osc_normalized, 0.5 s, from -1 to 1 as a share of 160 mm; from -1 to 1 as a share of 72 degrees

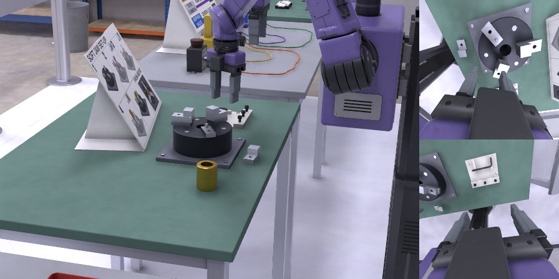R 366 -215 262, 0 0 -100, 0 -100 0, 94. L 396 45 157, 1 0 -100, 92 -40 1, 50. Base. Camera -28 1742 708, 25 -90 -36, -96 -27 1

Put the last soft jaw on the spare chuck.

[0.000, 0.000, 0.000, 0.000, 0.000, 0.000, -1.00, -0.395, 0.153, -0.473, -0.001, 0.002, 0.179, -0.06, 0.000, 0.000, 0.000]
